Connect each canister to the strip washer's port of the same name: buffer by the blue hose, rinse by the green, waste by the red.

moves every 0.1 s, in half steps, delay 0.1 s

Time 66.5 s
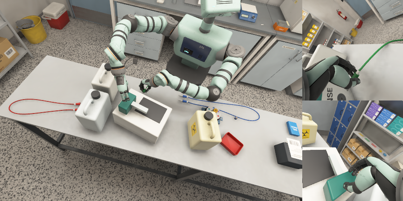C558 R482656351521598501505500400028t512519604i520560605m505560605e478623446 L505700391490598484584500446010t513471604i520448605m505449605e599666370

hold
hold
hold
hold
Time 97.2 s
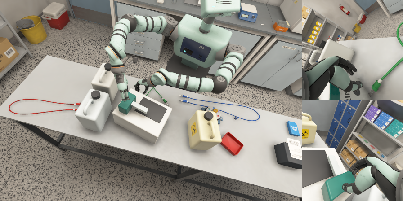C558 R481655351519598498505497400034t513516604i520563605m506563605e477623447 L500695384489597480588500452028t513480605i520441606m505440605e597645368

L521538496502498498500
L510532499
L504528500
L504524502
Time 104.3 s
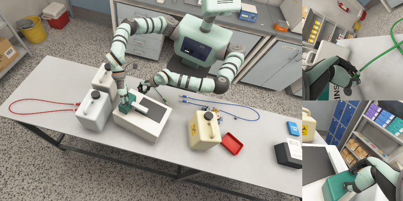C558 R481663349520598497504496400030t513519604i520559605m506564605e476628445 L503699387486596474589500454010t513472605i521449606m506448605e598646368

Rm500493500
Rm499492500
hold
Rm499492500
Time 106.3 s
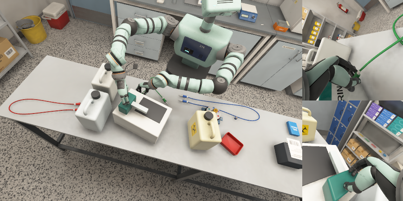C558 R482663349520598498505497400026t512520604i520559605m505557604e477628445 L500699383486596474588500452010t514471605i521449606m506448605e597648368

Rt504496501 L495500493
Rm499505503 L495498493
L495498493
Rt505496502m500506504 L497498492t501483494m500506498
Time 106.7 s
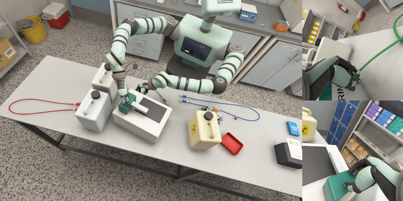C558 R482663349520598498505497400026t512520604i520559605m505558604e477628445 L500700382486596474588500452010t514471605i521449606m505448605e596648369

Rt505495502 L499498490t501481493i498510497m500507498
Rm500506504 L499500488t501480492i497511496m500508497
Rm499507503 L497502490t501479491i497512496
Rt505493501 L495502489m500509496
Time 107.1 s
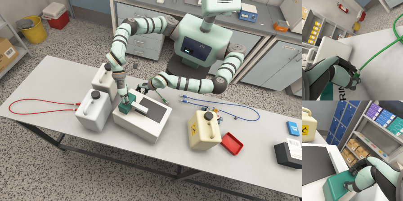C558 R482663349520598498505497400025t512521605i520559605m506558605e477628445 L500699381486596474588500452010t515471605i521448606m505448606e596648369

hold
Rt505492501
Rm500507503
Rt506491501 Lt499480492
Rm500508503
hold
Rt506490502m499509504 L499502490
R500536498 L499504490
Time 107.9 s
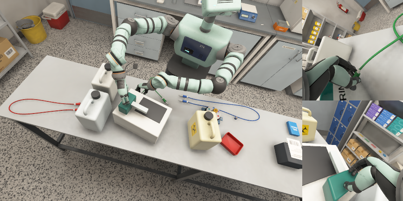C558 R482663350520598498505497400025t512521604i520559605m506558605e477628445 L499699381486596474588500452010t516470605i520448606m506448605e596649369

Rt505490501m499509504
L499504490
Rm499509504 L499504488t498481492
Rt501493501 L499504490
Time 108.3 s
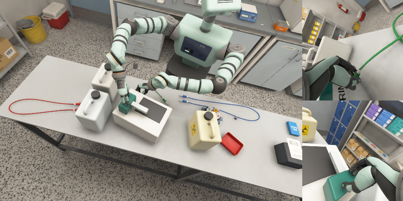C558 R482663350520598498505497400029t516517605i520559605m505559605e477628445 L499700381486596474588500452010t515470604i520448606m506448605e596649369

Rm500510504
Rt499496501
L497502494
Rt497499500m500511504 L497500494
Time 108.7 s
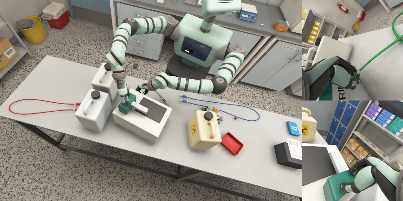C558 R482663350520598498504497400032t518514605i520559605m505559605e477628445 L499700381486595474588500452010t514471604i520449606m506448605e596649369

Rt496500500
Rt495501500
Rt494502500 L499502492
Rt493503500
Rt492504500m501511504
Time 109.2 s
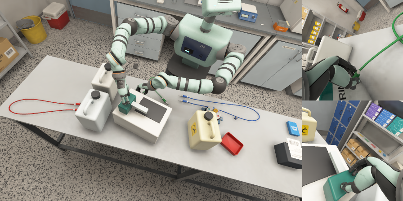C558 R482663350520598498504497400032t518514605i520559605m505559605e477628445 L499700381486595474588500452010t514471604i520449606m506448605e596649369

Rt491504500
Rt490505500m501511505
Rt489506499
L497504492
Rt489506498
Rt490506498m501511504 L497506492
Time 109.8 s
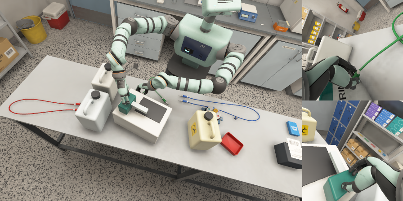C558 R482663350520598498504497400030t515517605i520559605m505560605e477628445 L499700381486595474588500452010t514471604i520449606m506448605e596649369

hold
Rm501511504 L495504489
L495502489
Rt496501500 L497502490
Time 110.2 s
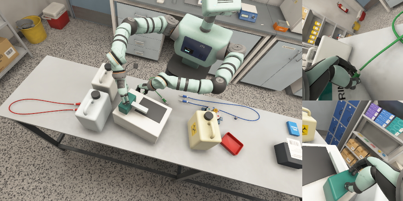C558 R482663350520598497504496400026t509521604i520559605m505560605e476628445 L499700381486595474588500452010t514471605i520449606m506448605e596649369

Rt498500500 L497502488
L497504490
Rt500498501
Rt501498501 L497504492
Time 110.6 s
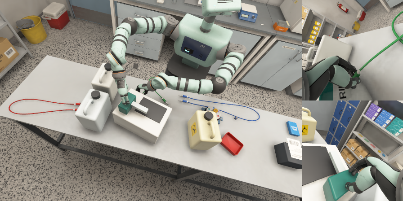C558 R481663350520598497504496400024t508522603i520559605m506560605e476628445 L499700380486595474588500452010t514471605i520449606m506448605e596649369

Rt502497501
Rt503496501 L497502492
Rt504495501
Rt505495501
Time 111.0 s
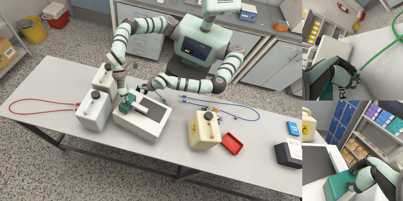C558 R481663350520598497504496400025t508522604i520559605m506560605e476628445 L499700380486595474588500452010t514471605i520449606m506448605e596649369

Rt506494502m499511505 Lt498480492i498511496
Rm499512505 Lt498484494i499509497m499507498
Rt506494502 Lt499494498i500503499m500503499
Rt506494501 Lt500501500i500499500m500499500
Rt506494501 Lt500501500i499499500
Rm499513504 Lt500501500i499498500m500498500
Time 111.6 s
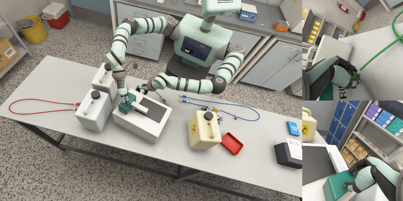C558 R481663350520598497505496400026t512520604i520559605m506559605e476628445 L499700380486595474588500452012t515472605i521448606m506448605e596649369

Lt500502500i499498500m500498500
Lt499503500i500497500m500497500
Rm499514504
Rt501497501 Lm500499500
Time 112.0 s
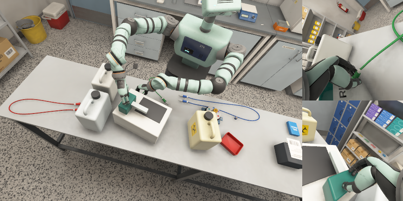C558 R482663350520598497505496400028t515518605i520559605m505558605e476628445 L499700380486595474588500452017t514474605i520445606m506445605e596650369

Li500500499m500501500
Rt499498501m499515505 Lt499500500i500501499m499502500
Rt498498500 L501502506502500498500
Rt497498500 L506502515506502497500t499497500i500503500m499503500
Rt496499500 L505502511t499494500i500505500m500505500
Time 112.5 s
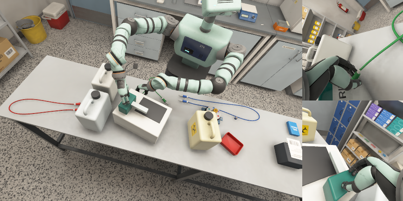C558 R482663350520598498504497400029t516517605i520559605m505559605e476628445 L499700381486596474588500452018t513476605i520445605m505445605e596649369

Li500505500m500505500
Rt495500500m500516504 Li500506500m500506500
Lt500500499i500506500m500500499
Rt494500500 Li500506500m500500499
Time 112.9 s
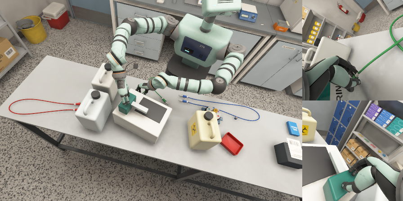C558 R482663350520598497504496400029t516517605i520559605m505559605e476628445 L500700383487596476587500451011t512473605i520450606m505448606e596650369

Lt501489497i499504498m500506497
Rt493500500 Lt504468486i497513494m499516493
Rt492500500m501516505 Lt508453469i495522487m498524486
Rt492501500 Lt510451460i494525484m498527482
